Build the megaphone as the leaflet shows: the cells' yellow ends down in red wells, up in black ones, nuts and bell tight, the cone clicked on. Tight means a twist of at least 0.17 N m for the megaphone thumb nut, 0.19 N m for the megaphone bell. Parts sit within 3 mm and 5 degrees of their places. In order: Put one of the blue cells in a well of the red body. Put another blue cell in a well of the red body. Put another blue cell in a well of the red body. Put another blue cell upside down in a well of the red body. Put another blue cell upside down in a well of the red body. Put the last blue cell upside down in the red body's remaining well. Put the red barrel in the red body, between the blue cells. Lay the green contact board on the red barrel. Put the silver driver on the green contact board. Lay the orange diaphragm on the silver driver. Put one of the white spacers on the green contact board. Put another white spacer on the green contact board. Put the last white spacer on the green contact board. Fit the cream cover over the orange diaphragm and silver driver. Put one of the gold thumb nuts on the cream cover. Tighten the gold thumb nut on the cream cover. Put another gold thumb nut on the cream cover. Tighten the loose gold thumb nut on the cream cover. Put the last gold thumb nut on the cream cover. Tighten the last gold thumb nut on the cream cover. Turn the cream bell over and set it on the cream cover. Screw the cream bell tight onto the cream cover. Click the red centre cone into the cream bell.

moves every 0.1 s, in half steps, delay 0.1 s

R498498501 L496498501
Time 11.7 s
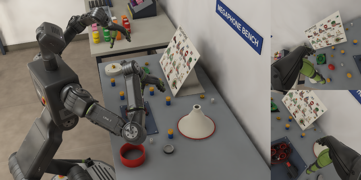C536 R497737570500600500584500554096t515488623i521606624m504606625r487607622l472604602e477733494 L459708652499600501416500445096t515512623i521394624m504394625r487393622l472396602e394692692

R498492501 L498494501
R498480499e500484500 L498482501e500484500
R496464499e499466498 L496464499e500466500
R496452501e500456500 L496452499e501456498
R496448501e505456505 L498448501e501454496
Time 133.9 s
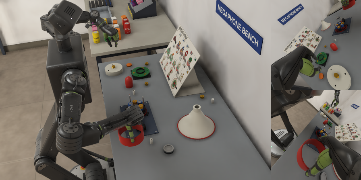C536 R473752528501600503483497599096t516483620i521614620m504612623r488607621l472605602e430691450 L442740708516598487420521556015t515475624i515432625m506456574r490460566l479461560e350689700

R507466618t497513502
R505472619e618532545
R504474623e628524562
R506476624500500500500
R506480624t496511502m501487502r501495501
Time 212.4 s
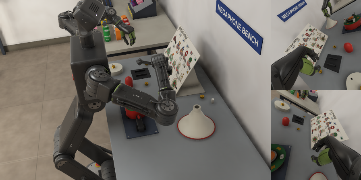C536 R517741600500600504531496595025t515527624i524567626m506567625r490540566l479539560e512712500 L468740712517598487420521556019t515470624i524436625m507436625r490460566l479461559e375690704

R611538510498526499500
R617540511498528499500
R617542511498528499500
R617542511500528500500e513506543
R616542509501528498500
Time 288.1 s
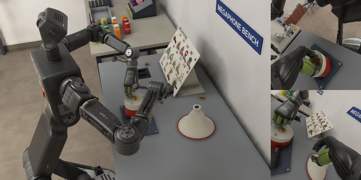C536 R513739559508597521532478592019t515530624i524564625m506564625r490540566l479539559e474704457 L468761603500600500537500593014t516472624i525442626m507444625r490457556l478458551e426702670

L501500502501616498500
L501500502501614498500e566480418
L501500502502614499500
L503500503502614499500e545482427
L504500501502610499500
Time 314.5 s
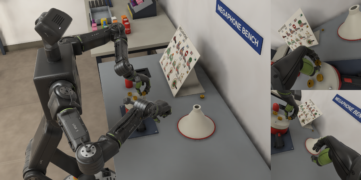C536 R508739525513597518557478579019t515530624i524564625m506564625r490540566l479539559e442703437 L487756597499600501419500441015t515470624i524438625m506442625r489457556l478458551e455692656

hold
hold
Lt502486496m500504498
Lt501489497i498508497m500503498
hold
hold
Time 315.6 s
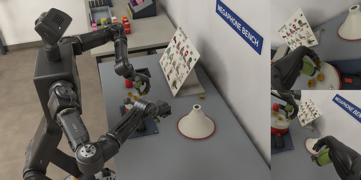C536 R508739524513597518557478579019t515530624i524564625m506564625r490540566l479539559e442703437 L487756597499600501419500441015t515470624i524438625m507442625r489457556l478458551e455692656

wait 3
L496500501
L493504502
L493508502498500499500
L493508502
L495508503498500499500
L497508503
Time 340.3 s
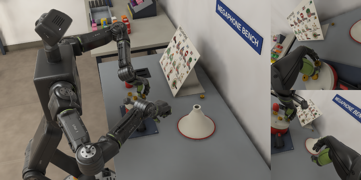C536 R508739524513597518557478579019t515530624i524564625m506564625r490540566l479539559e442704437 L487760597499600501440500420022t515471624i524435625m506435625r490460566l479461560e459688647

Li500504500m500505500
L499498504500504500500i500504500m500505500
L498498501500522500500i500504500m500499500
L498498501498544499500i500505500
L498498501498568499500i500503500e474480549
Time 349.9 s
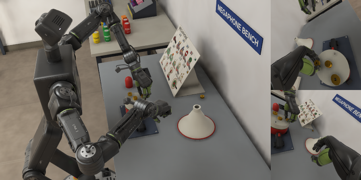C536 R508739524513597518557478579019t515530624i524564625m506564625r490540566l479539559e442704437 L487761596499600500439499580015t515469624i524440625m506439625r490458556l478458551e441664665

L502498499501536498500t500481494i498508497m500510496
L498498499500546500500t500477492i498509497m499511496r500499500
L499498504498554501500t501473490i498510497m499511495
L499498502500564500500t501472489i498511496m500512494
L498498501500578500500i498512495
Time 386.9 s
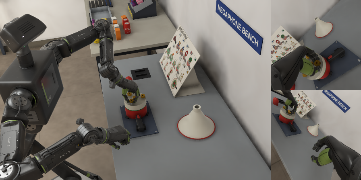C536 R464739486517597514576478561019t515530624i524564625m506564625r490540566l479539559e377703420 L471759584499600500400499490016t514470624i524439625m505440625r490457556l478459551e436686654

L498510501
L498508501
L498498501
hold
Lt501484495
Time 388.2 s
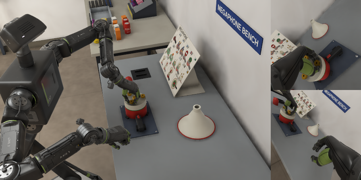C536 R464739486517597514576478561019t515530624i524564625m506564625r490540566l479539559e377703420 L471760584499600501401499514015t514470624i524439625m506441625r490457556l478459551e431686661

L496500501498582501500i498516494e467470528
L496500501498570499500m500513494
L496500501498562499500
L496500501499558502500
L498498501500554500500e505484491
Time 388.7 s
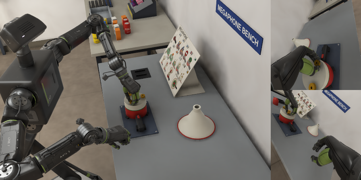C536 R464739486517597514576478561019t515530624i524564625m506564625r490540566l479539559e377703420 L471760584499600501433499574014t513469624i525439625m506440626r490457556l478459551e426679664

L498500501500550500500e505512497
L498500501500550500500
L498500501500558500500t505473489
L498498501500564500500
L496498501498568499500
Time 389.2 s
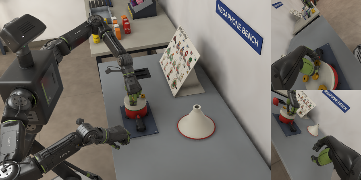C536 R464739486518597514576478561019t515530624i524564625m506564625r490540566l479539559e377703420 L471760584499600501477498597015t514469624i525439625m507440626r490457556l478459551e428686664

L496500501498580499500
L498500501500600500500e550526445
L498498501500612500500
L498498501500616500500e561514413
L497498503500616500500
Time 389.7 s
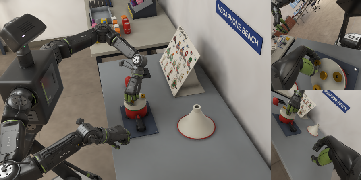C536 R464739486518597514576478561019t515530624i524564625m506564625r490540566l479539559e377703420 L471760584499600500561500580015t514469624i525439625m507440626r490457556l478459551e440693649

L497498503500616500500e548502407
L497498503500618500500
L497498503501618498500e531490417
L499498504501610498500
L499498504500600500500
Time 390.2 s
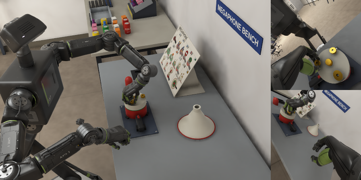C536 R464739486517597514576478561019t515530624i524564625m506564625r490540566l479539559e377703420 L471760584499600500598501483015t515469624i525439625m506440625r490457556l478459551e449692628

L499498504500584500500e511488461
L499498504500564500500
L499498502500540500500
hold
L499498502501504498500
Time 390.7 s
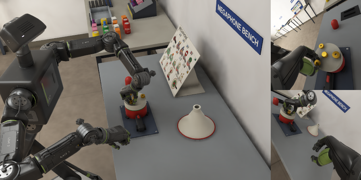C536 R464739486518597514576478561019t515530624i524564625m506564625r490540566l479539559e377703420 L471760584498600500571501430015t515469624i525439625m506440625r490457556l478459551e450690623

hold
hold
L499498504500492500500t502486496i498509497m500507497
L499496504500482500500t500501500i500501500m500501500
L499494504500460500500t500502500i500498500m500498500
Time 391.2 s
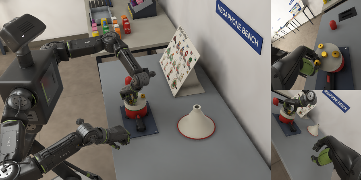C536 R464739486518597514576478561019t515530624i524564625m506564625r490540566l479539559e377703420 L471760584499600501573502432016t514470624i525439625m507440626r490457556l478459551e450690623

L499494504500438500500t500503500i500496500m500496500e496504515
L498494501500414500500t501506500i500492500m500491499r500501502l500501501
L498496501501396498500t502506500i499493500m500491499r500502506l500501504
L498498501500390500500t501502500i499496500m500495500r500501504l500501503e483510562
L498498501498388499500r500501503l501501505
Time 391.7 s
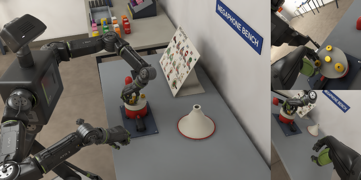C536 R464739486517597514576478561019t515530624i524564625m506564625r490540566l479539559e377703420 L471759584499600501600501497032t515478624i524431626m507430625r490459559l478460554e448692633

L498498501498388499500t500498500m500501500r500501505l501501504e467500582
L498498501500388500500l501501504
Re504502501 L498496499500388500500r500500504l500500502e450492586
L498498499498386499500l500500501
L498498501498390499500l500500501e443484574
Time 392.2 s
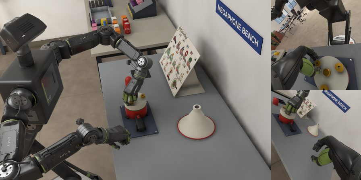C536 R464739486517597514576478561019t515530624i524564625m506564625r490540566l479539559e377703420 L471759584499600502553499584030t515476624i524430626m507430625r490460565l479461559e436691655

L498496501498394499500
L498496499498410499500e460468539
L498498499499430498500
L500498500501440498500e489450501
L498498499500444500500
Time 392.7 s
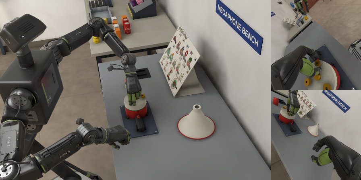C536 R464739486517597514576478561019t515530624i524564625m506564625r490540566l479539559e377703420 L471760584499600501474499596030t515476624i524430626m507430625r490460566l479461560e427681664

L496496499500446500500e494472500
L496498499500448500500
L498498501500448500500
L498498501500442500500
L499498502500434500500
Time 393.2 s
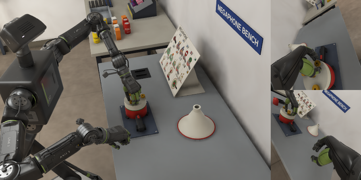C536 R464739486518597514576478561019t515530624i524564625m506564625r490540566l479539559e377703420 L471760584499600501430498572030t515476624i524430626m507430625r490460566l479461560e426680664

L501498502501428498500
L502498501501414498500e536518468
L500498500500400500500
L500498500502390501500e566506418
L498498499502388501500
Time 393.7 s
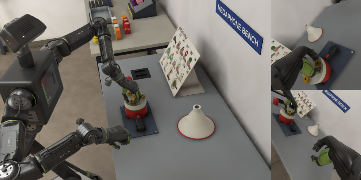C536 R464739486518598514576478561019t515530624i524564625m506564625r490540566l479539559e377703420 L471759585499600500400499500030t515476624i524430626m507430625r490460566l479461560e436685654

L498498501502398499500e555510413
L498498501502414501500
L497498503502436501500
L495500503502456501500
L497500503502476501500
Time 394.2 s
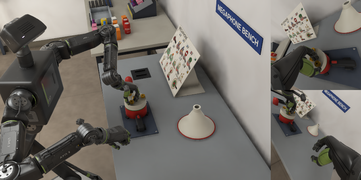C536 R464739486517597514576478561019t515530624i524564625m506564625r490540566l479539559e377703420 L472759585500600500430500429030t515476624i524430626m507430625r490460566l479461560e446688638

L498500501
hold
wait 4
L499500504
hold
L497498503500498500500
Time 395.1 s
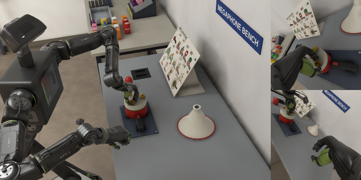C536 R464739486518597514576478561019t515530624i524564625m506564625r490540566l479539559e377703420 L472759585500600501434501425030t515476624i524430626m507431625r490460566l479461560e446689637

L497498503
Lm499500500
hold
L497500503t500496500i500506500m500505500
L497504503
L499504504498500499500t500496500i500506500m500505500
L499502502t500501500i500506500m500505500
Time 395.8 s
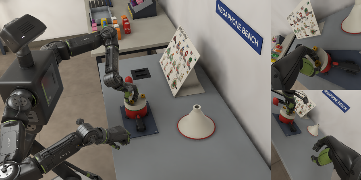C536 R464739486518597514576478561019t515530624i524564625m506564625r490540566l479539559e377703420 L471760585499600501435501424022t515473624i524436626m506435625r490460566l479461560e446689637

Li500506500m500504500
Li500506500m500505500
L498500501500508500500i500501499m500505500
L498500501500528500500t500497500i499504499m500501500e493488519
L498500499498552501500t501485497i498509497m500504498r500500498l500500498
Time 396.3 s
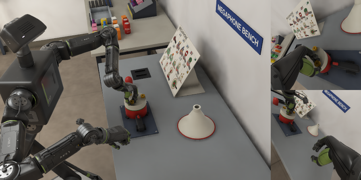C536 R464739486517597514576478561019t515530624i524564625m506564625r490540566l479539559e377703420 L472760585500600501431501427019t515475624i524440626m506441626r490460566l479461560e445688639

L498498499498576499500t502476493i497514496m499509495r500500497
L498498499498592499500t502480494i498513496m499508496l501500497e458484571
L496498501498602499500t503479493i497514495m499509496r500500497
L496498501498608499500t503476492i497515494m500510495r500500497l501499497e436488584
L496498501500604500500t503474490i496517493m500511494
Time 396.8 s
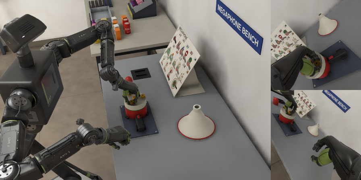C536 R464739486517597514576478561019t515530624i524564625m506564625r490540566l479539559e377703420 L472760585499600500400499499015t516471624i524440626m505442625r490460562l479461556e433684658

L496498501498598499500r500500497l500500498e454484546
L496498501498580499500t501475491l500500498
L496498501498562499500t501476491r500499497l500500498e486464506
L496498501499556502500
L496498501499552502500r499499498l500499498
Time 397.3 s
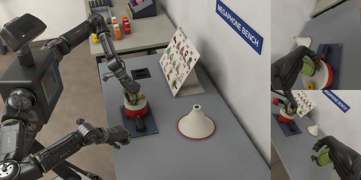C536 R464739486517598514576478561019t515530624i524564625m506564625r490540566l479539559e377703420 L471761584500600501428499569014t516470624i524440626m506441624r491459558l479460553e426677663

L498498501500548500500e504490495
L498498501500544500500e499526510
L497498503499544502500i497518493r500498499l500499499e497554518
L497498503500552500500e501564513
L497498503500564500500e507572504
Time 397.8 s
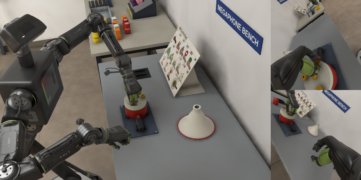C536 R464739486518597514576478561019t515530624i524564625m506564625r490540566l479539559e377703420 L471761584499600500465499594014t515470624i525440626m506441624r490458556l478459551e426684665

L497498503500572500500e517572492
L497498503498586499500
L497498503500602500500
L497498503500612500500
L497498503500612500500e560510417
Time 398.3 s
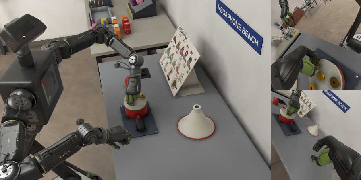C536 R464739486518597514576478561019t515530624i524564625m506564625r490540566l479539559e377703420 L471760584499600500543500590014t515470624i525441626m506441625r490457556l478458551e436697655

L497498503500612500500t502480494i496516494m500510496
L497498503501614498500e550492408
L496498505501614498500
L498498506501614498500t502476491i496517493m500511495e532488422
L501498504500606500500t503475491
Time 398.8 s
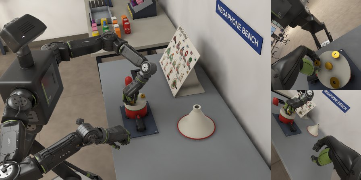C536 R464739486518597514576478561019t515530624i524564625m506564625r490540566l479539559e377703420 L471760584499600500600501507015t514471624i525441626m506441625r490457556l478458551e448696633

L501498504500598500500e517484446
L501498504500580500500
L499498504500560500500e504474476
L499498504501536498500
Lt503479493i496515494m499509496
